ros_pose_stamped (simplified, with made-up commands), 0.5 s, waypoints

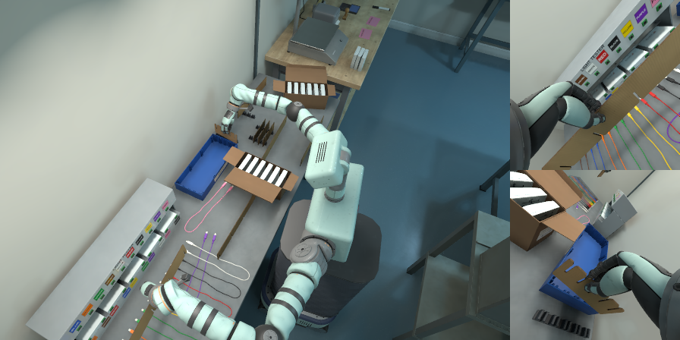R 590 -364 124, 2 5 -100, 33 94 6, 0, tips 13 34 105, 20 45 105, 5 46 105. L 516 482 243, 0 0 -100, -99 10 0, 0, tips 13 -33 104, 20 -45 106, 5 -44 106. Base. Camera 156 661 1348, 15 -56 -81, -95 -31 3
right_pose: {position: {x: 0.5902, y: -0.3636, z: 0.1236}, orientation: {x: 0.170, y: 0.985, z: 0.028, w: 0.003}}
right_gripper: {position: 0.0000}
right_thumb: {thumb_x: 0.0129, thumb_y: 0.0343, thumb_z: 0.1048}
right_index: {index_x: 0.0203, index_y: 0.0453, index_z: 0.1051}
right_middle: {middle_x: 0.0055, middle_y: 0.0460, middle_z: 0.1054}
left_pose: {position: {x: 0.5162, y: 0.4821, z: 0.2427}, orientation: {x: -0.670, y: 0.742, z: 0.000, w: 0.001}}
left_gripper: {position: 0.0000}
left_thumb: {thumb_x: 0.0126, thumb_y: -0.0332, thumb_z: 0.1044}
left_index: {index_x: 0.0197, index_y: -0.0450, index_z: 0.1056}
left_middle: {middle_x: 0.0052, middle_y: -0.0443, middle_z: 0.1056}
base: {forward: 0.0000, left: 0.0000, turn_left: 0.000}

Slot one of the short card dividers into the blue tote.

right_pose: {position: {x: 0.5994, y: -0.3522, z: 0.1235}, orientation: {x: 0.109, y: 0.994, z: 0.027, w: 0.001}}
right_thumb: {thumb_x: 0.0139, thumb_y: 0.0436, thumb_z: 0.1018}
right_index: {index_x: 0.0191, index_y: 0.0409, index_z: 0.1035}
right_middle: {middle_x: 0.0045, middle_y: 0.0414, middle_z: 0.1033}
left_pose: {position: {x: 0.5159, y: 0.4826, z: 0.2426}, orientation: {x: -0.670, y: 0.742, z: 0.000, w: 0.001}}
left_gripper: {position: 0.0003}
left_thumb: {thumb_x: 0.0121, thumb_y: -0.0410, thumb_z: 0.1010}
left_index: {index_x: 0.0192, index_y: -0.0418, index_z: 0.1041}
left_middle: {middle_x: 0.0046, middle_y: -0.0405, middle_z: 0.1035}
